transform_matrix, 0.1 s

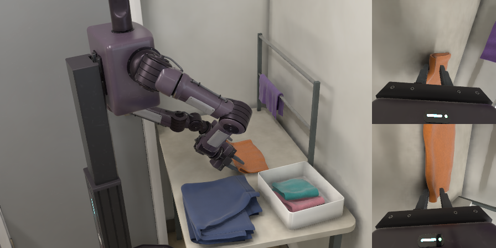R 446 -114 36, 73 -8 -68, 68 -7 73, 28. L 500 79 37, 73 -8 -68, 68 -7 73, 29. Base. Camera -344 -1450 1081, 34 81 -47, 91 -42 -7
right matrix: 0.103 0.680 0.726 0.446 0.995 -0.070 -0.075 -0.114 0.000 0.730 -0.683 0.036; gripper: 0.028
left matrix: 0.104 0.677 0.729 0.500 0.995 -0.067 -0.080 0.079 -0.006 0.733 -0.680 0.037; gripper: 0.029
base: 0.000 0.000 0.000

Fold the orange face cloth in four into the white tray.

right matrix: 0.103 0.678 0.728 0.433 0.995 -0.070 -0.077 -0.111 -0.001 0.732 -0.682 0.043
left matrix: 0.105 0.677 0.729 0.487 0.994 -0.067 -0.081 0.081 -0.006 0.733 -0.680 0.044
